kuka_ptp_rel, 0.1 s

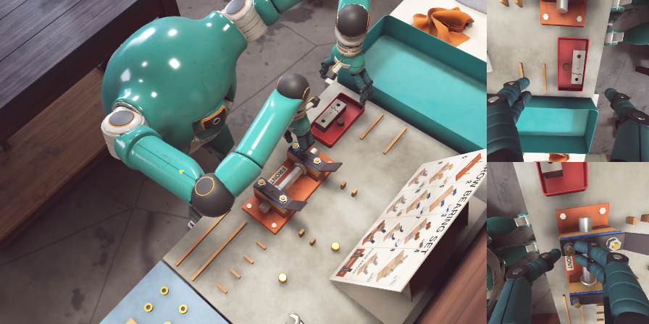R joints 126 35 -68 103 -76 97 -75, 394 52 107, -1 1 -100, 99 -12 -1, 20, tips 0 -19 145, 12 18 146, -12 18 146. L joints 138 87 -83 117 -62 97 -121, 421 236 175, -1 0 -100, -100 4 1, 115, tips 0 66 145, 12 -65 146, -12 -65 147. Torso joints 367. Base. Camera 816 -483 1209, -39 32 -86, 76 64 -11

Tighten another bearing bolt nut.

R: PTP_REL {A1 0.36, A2 0.01, A3 0.23, A4 -0.04, A5 0.04, A6 0.40, A7 -12.41}
R: GRIP(19.8)
L: PTP_REL {A1 0.34, A2 0.02, A3 0.17, A4 -0.09, A5 0.18, A6 0.30, A7 0.08}
L: GRIP(115.1)
SET_torso({t1 -1.8})
